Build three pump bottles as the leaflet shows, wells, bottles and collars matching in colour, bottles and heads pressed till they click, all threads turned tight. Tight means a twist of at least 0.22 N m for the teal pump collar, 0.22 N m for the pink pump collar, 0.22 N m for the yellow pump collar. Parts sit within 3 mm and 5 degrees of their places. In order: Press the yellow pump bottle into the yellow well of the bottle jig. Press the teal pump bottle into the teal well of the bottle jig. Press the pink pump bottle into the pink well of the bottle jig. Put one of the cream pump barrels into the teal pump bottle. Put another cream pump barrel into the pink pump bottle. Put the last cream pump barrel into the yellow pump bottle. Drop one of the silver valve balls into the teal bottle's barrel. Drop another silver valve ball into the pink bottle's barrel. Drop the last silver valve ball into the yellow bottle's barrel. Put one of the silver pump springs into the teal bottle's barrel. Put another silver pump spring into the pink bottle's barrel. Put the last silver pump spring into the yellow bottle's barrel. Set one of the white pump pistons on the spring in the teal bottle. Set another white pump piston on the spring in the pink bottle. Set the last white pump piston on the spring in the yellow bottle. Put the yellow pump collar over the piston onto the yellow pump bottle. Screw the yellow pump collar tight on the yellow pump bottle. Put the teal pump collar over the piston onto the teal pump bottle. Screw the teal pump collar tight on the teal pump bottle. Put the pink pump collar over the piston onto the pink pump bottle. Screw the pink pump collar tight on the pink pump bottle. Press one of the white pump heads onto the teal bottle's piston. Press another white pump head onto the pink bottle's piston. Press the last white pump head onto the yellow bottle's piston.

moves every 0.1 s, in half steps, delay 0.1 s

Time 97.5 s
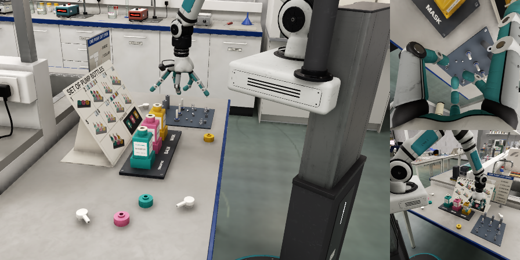C525 R487619598500600500521500598035t500470633i610464632m514519633r486519633l387463629e528473556

R517510523500544500500t500505500
R517512523500542500500t500505500
R518512521499536502500t500502499m499498499r501498499l501500501
R516514520499522502500t500504497i501500499m497496497r503496497l504501504
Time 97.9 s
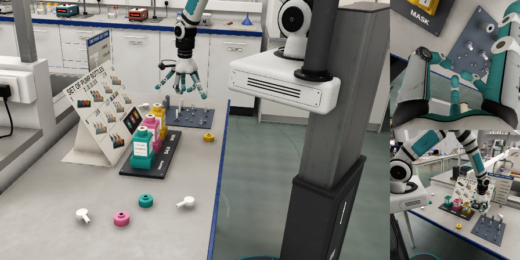C525 R490621602500600500549500587026t500477633i610464632m511516633r488516633l387463629e529475559

R514514521t500501500i503499497m500500499r501500500l500500499
R512516520t500501501m501501501r499501501l499500499
R511518517
R511520517l496499496
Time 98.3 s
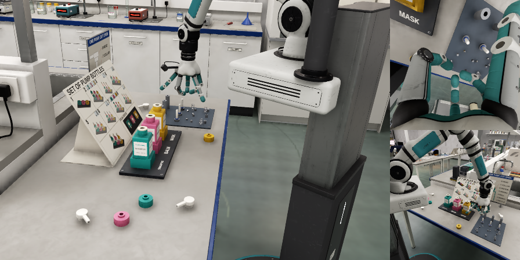C525 R493625607500600499561501579020t500480632i609464633m510514631r490514632l389464631e530479563

R509522516i504499496l497499497
R508522515l497499497
R506524514
R503526511i503499497
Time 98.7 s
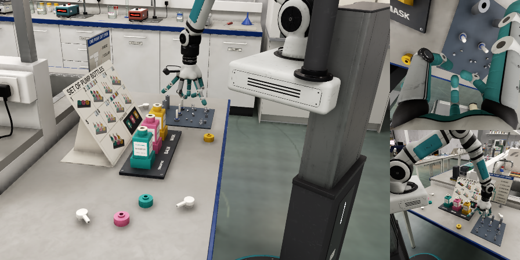C525 R494630611500600499561501579023t500480632i610464632m511515633r488515633l389464631e529483567

R501526510
R501526510i504499496
R501526507
R497526505i503499497
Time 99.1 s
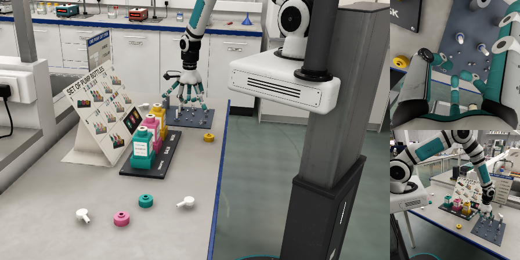C525 R494637614500600499561501580023t500480632i611464631m511515633r488515633l389464631e528488570

R495526504
R496526503
R495524502
R497516501
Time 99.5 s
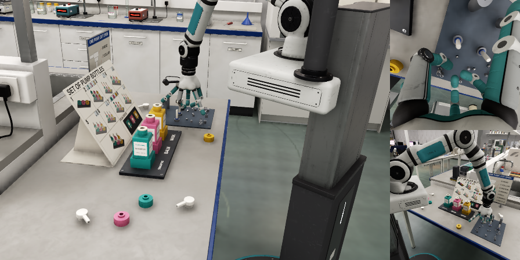C525 R493643615500600499561501580023t500480632i611464631m511515633r488515633l389464631e526494572

hold
hold
hold
hold
R500514500
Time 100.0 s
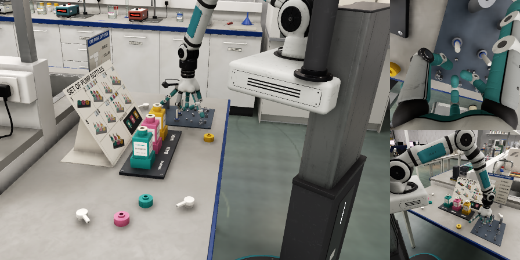C525 R493645616500600500561500580023t500480632i611464631m511515633r488515633l389464631e526496573

R502532501
R502538501503498499500
R502536501
R501534498
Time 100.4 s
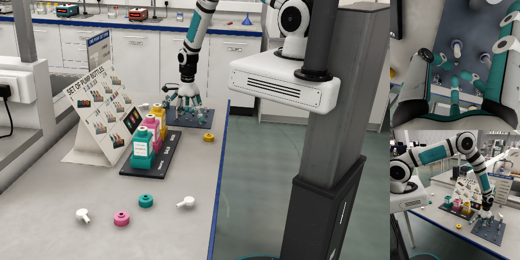C525 R493651616500600500560500580023t500480632i611464631m511515633r488515633l389464631e524501574

R503532499
R503526499
R500518500
R501508498
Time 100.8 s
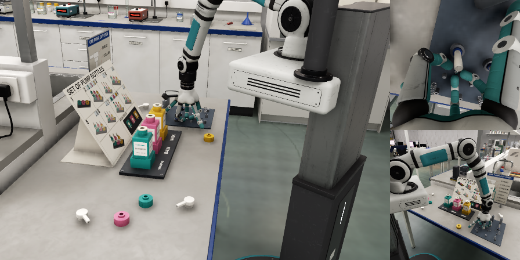C525 R493658616500600500560499580023t500480632i611464631m511515633r488515633l389464631e523507576

Rt500501500i501499498m499499500r501499500l499499498
Rt500504501m498496501r503497501
R503504499
Rt500504501m498496501r503497501
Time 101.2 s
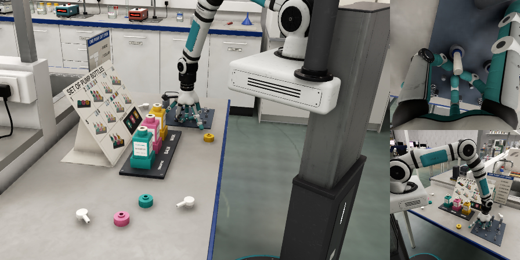C525 R493659616500600501560499580019t500482632i610464632m510514632r489514632l390464632e523507576

Rt500504501m497496501r503497501
Rt500504500m497496500r503497500l496499496
Rt500504501r503497501
Rt500499500m499500500r501500500
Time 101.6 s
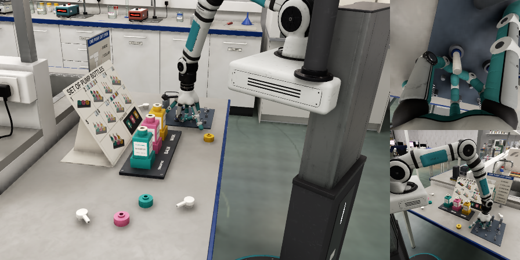C525 R493659616500600501560499580007t500488632i609464633m507509632r493509632l391464633e523507576

Rt500501499i503500498m499499499r501499499l497499497
Rt500502498i499501501m498498498r502498498l501500501
Ri497502503l503501503
Ri494502505l504502503
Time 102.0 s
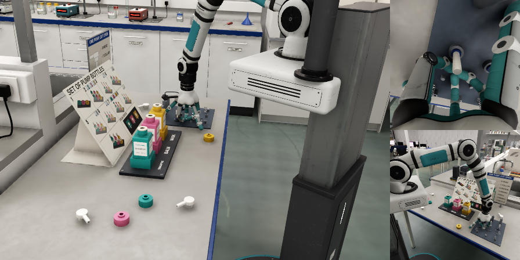C525 R493659616500600501560499580007t500488632i610464632m507508632r493509632l392464633e523508576

Ri494502505l504502503
Rl503501502
Ri494502505l505502504
Rt500504497i495501504m497497497r503497497
Rt500510492i496501503m493493493r506492493l503501502
Rt500516486i496501503m490487487r510487487l500499500
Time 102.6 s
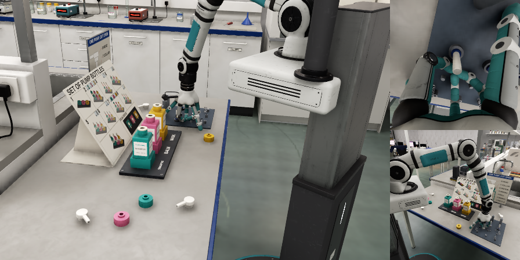C525 R492659616500600501560499580006t500489631i608465634m507508632r493509632l397467638e523507576

R505496496t500517485i494502504m488486485r511485485l501500501
R505488496i494502505r512486485l504501503
R504482497t500517485l503501502
R502474496i497501502
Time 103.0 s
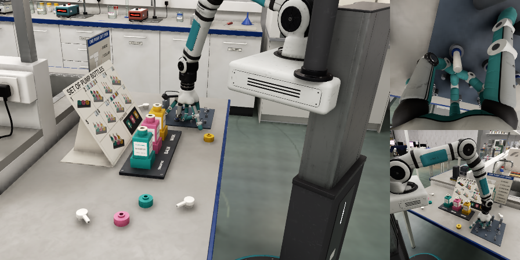C525 R493658616499600501560500580003t500491631i603467638m506506631r493508631l398467639e523506576

R503454499
R507434499
R513414498i498501501m487487485
R516400495i497501502
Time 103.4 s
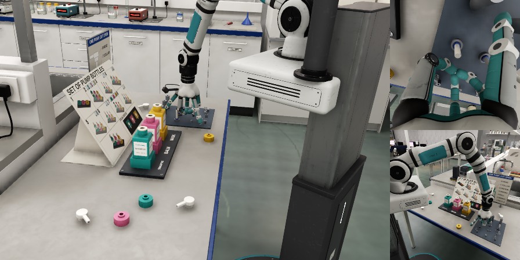C525 R493649616500600501560499580003t500491631i599468640m506507631r494508631l403468642e525498574

R516392488
R511392479i497501502r512486484l497499498
R501396464498500499500
R494406449i499500500m487488484
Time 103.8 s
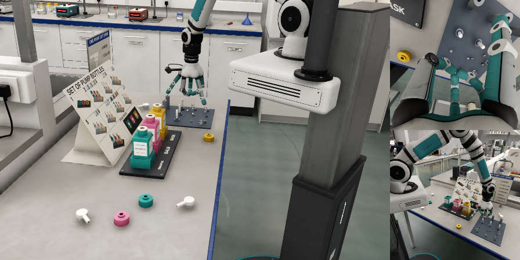C525 R496626613500600501560499580003t500491631i596469642m506506631r494508631l403468642e532479566

R483422430
R476440414i499500500
R467460405i497501501m486488484
R463476400
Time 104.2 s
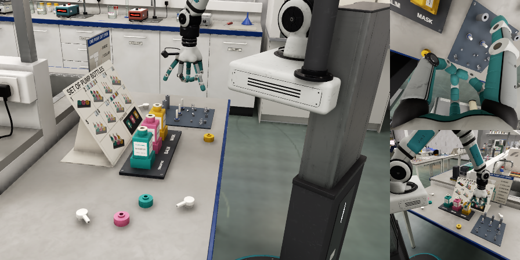C525 R493608598500600501560499580003t500491631i595469643m506507631r494508631l401468641e535465552

R459490399i496501502
R458498400
R458502400
R458502400
